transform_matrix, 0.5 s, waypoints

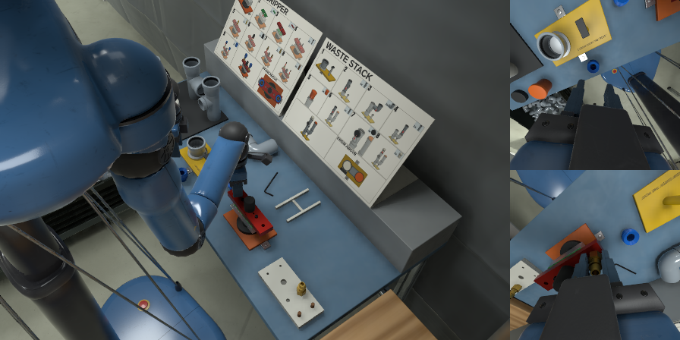R 420 -39 109, 0 0 -100, 54 84 0, 26. L 368 173 161, 0 0 -100, -71 -71 0, 39. Base. Camera -120 -689 1204, 44 47 -77, 72 -69 0
right matrix: -0.844 0.537 -0.002 0.420 0.537 0.844 0.002 -0.039 0.003 0.001 -1.000 0.109; gripper: 0.026
left matrix: 0.708 -0.706 0.002 0.368 -0.706 -0.708 -0.003 0.173 0.003 0.001 -1.000 0.161; gripper: 0.039
base: 0.000 0.000 0.000

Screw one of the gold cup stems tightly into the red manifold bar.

right matrix: 0.178 0.984 0.001 0.420 0.984 -0.178 0.003 -0.039 0.003 0.000 -1.000 0.109; gripper: 0.000
